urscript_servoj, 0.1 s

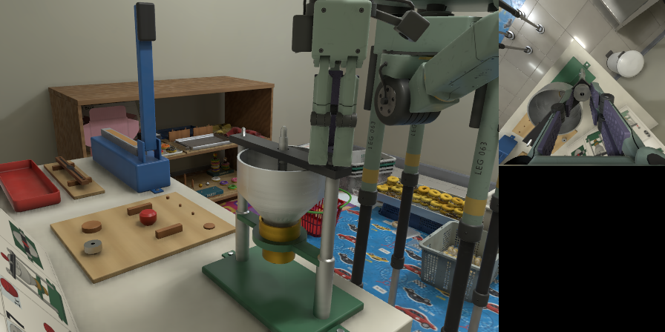R joints -64 118 81 81 63 102 -150, 731 165 1040, 0 0 -100, 78 62 0, 28. Torso joints 601. Camera 1096 428 1158, -64 -70 -31, -74 67 1
servoj([-1.1108, 2.0666, 1.4201, 1.4055, 1.0976, 1.7832, -2.6234])
rq_move(196)
set_torso([0.601])

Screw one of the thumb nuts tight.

servoj([-1.1040, 2.0267, 1.3760, 1.4066, 1.1416, 1.8187, -2.2334])
rq_move(232)
